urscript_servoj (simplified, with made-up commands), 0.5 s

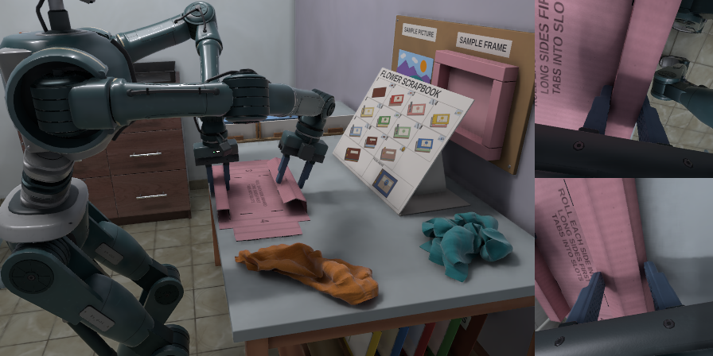R joints 89 8 -108 55 -64 87 -42, 506 -54 40, -34 4 -94, 94 -7 -34, 49. L joints 109 9 -129 116 -88 50 6, 334 27 13, 3 -1 -100, -100 7 -3, 29. Torso joints 347. Base. Camera 205 -1023 503, 22 89 -41, 97 -25 -2
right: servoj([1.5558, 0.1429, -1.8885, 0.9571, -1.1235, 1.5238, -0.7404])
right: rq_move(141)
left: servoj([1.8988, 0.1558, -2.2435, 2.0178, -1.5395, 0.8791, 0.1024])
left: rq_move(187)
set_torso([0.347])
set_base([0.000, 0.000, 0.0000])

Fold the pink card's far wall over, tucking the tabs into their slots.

right: servoj([1.5511, 0.1444, -1.9036, 0.9641, -1.1726, 1.4575, -0.7370])
right: rq_move(142)
left: servoj([1.8724, 0.1508, -2.2594, 1.9952, -1.5406, 0.8714, 0.1032])
left: rq_move(199)
set_torso([0.346])
set_base([0.000, 0.000, -0.0001])
